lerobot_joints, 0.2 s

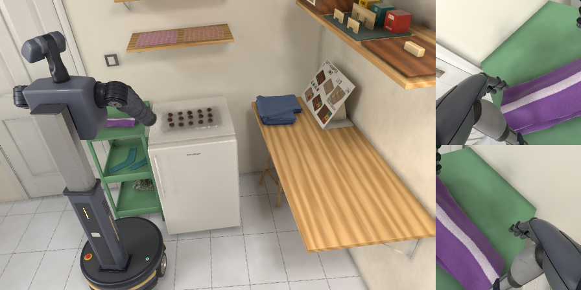R joints 36 10 -42 82 17 -73 26, 597 -43 31, -8 -1 -100, 96 25 -8, 96, tips 15 -12 123, 21 106 124, 4 106 126, -12 107 121, -28 105 102. L joints 58 40 -84 98 31 -68 76, 559 168 29, -8 -1 -100, -99 -13 8, 96, tips 15 12 123, 21 -102 125, 4 -108 125, -13 -107 122, -28 -104 102. Torso joints 828. Base. Camera -1230 -859 1103, 80 11 -59, 9 -99 -7
{"right_j1.pos": 35.9, "right_j2.pos": 10.3, "right_j3.pos": -42.2, "right_j4.pos": 81.9, "right_j5.pos": 17.2, "right_j6.pos": -73.0, "right_j7.pos": 26.2, "right_grip.pos": 100, "right_thumb_x.pos": 14.7, "right_thumb_y.pos": -11.8, "right_thumb_z.pos": 123.0, "right_index_x.pos": 21.2, "right_index_y.pos": 105.9, "right_index_z.pos": 124.1, "right_middle_x.pos": 3.6, "right_middle_y.pos": 106.5, "right_middle_z.pos": 125.7, "right_ring_x.pos": -12.5, "right_ring_y.pos": 106.5, "right_ring_z.pos": 121.3, "right_little_x.pos": -28.3, "right_little_y.pos": 104.5, "right_little_z.pos": 102.1, "left_j1.pos": 57.9, "left_j2.pos": 39.9, "left_j3.pos": -83.6, "left_j4.pos": 97.8, "left_j5.pos": 31.4, "left_j6.pos": -68.4, "left_j7.pos": 75.9, "left_grip.pos": 100, "left_thumb_x.pos": 14.9, "left_thumb_y.pos": 12.3, "left_thumb_z.pos": 123.0, "left_index_x.pos": 20.5, "left_index_y.pos": -101.5, "left_index_z.pos": 125.2, "left_middle_x.pos": 3.5, "left_middle_y.pos": -108.3, "left_middle_z.pos": 125.1, "left_ring_x.pos": -12.6, "left_ring_y.pos": -106.9, "left_ring_z.pos": 121.6, "left_little_x.pos": -28.5, "left_little_y.pos": -104.2, "left_little_z.pos": 102.3, "t1.pos": 827.9, "forward.pos": 0.0, "left.pos": 0.0, "turn_left.pos": 0.0}

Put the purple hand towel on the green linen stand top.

{"right_j1.pos": 34.8, "right_j2.pos": 12.0, "right_j3.pos": -41.9, "right_j4.pos": 89.0, "right_j5.pos": 15.7, "right_j6.pos": -75.8, "right_j7.pos": 27.7, "right_grip.pos": 100, "right_thumb_x.pos": 14.7, "right_thumb_y.pos": -12.0, "right_thumb_z.pos": 123.5, "right_index_x.pos": 21.1, "right_index_y.pos": 106.2, "right_index_z.pos": 124.0, "right_middle_x.pos": 3.7, "right_middle_y.pos": 107.0, "right_middle_z.pos": 125.4, "right_ring_x.pos": -12.5, "right_ring_y.pos": 106.6, "right_ring_z.pos": 121.2, "right_little_x.pos": -28.0, "right_little_y.pos": 104.1, "right_little_z.pos": 102.6, "left_j1.pos": 59.3, "left_j2.pos": 41.7, "left_j3.pos": -83.1, "left_j4.pos": 103.0, "left_j5.pos": 29.9, "left_j6.pos": -71.5, "left_j7.pos": 77.6, "left_grip.pos": 100, "left_thumb_x.pos": 14.8, "left_thumb_y.pos": 12.4, "left_thumb_z.pos": 123.6, "left_index_x.pos": 20.9, "left_index_y.pos": -104.6, "left_index_z.pos": 124.2, "left_middle_x.pos": 3.4, "left_middle_y.pos": -107.0, "left_middle_z.pos": 125.0, "left_ring_x.pos": -12.6, "left_ring_y.pos": -106.9, "left_ring_z.pos": 121.6, "left_little_x.pos": -28.7, "left_little_y.pos": -103.9, "left_little_z.pos": 102.2, "t1.pos": 827.5, "forward.pos": 0.0, "left.pos": 0.0, "turn_left.pos": 0.0}
